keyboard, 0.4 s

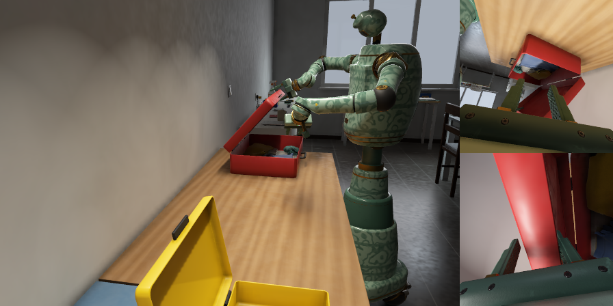R 265 230 2179, -87 43 23, 42 90 -11, 60. L 281 331 1589, -2 64 77, -100 0 -3, 43. Base. Camera 621, 0 26 97, 100 1 0

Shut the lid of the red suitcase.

R> d24 f18 s7 i2 j6 x1 L> w1
